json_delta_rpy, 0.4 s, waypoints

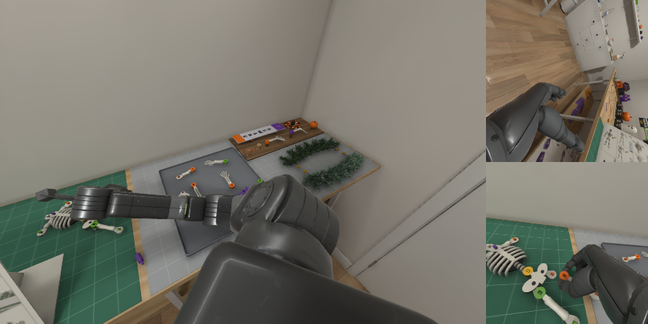R 552 -245 35, 34 15 -93, 44 -90 1, 7, tips 17 31 125, 17 61 126, 6 45 63, -10 43 55, -22 42 51. L 404 610 101, 100 0 -6, 3 -82 57, 96, tips 15 12 123, 21 -106 124, 4 -106 125, -13 -107 122, -28 -104 102. Base. Head -69 41. Camera 32 -77 554, 25 -70 -66, -93 -36 2

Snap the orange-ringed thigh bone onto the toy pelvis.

{"right": {"position": {"x": 6.5, "y": 1.3, "z": -0.2}, "rotation": {"roll": -0.7, "pitch": 0.2, "yaw": 0.0}, "grip": 0.00, "thumb": {"thumb_x": 1.1, "thumb_y": 17.8, "thumb_z": -6.3}, "index": {"index_x": 1.9, "index_y": -18.4, "index_z": -6.6}, "middle": {"middle_x": 0.0, "middle_y": 0.1, "middle_z": 0.0}, "ring": {"ring_x": -0.2, "ring_y": 0.3, "ring_z": -0.3}, "little": {"little_x": 0.4, "little_y": 0.0, "little_z": 0.0}}, "left": {"position": {"x": 0.0, "y": -0.1, "z": 0.2}, "rotation": {"roll": 0.1, "pitch": 0.0, "yaw": 0.0}}}
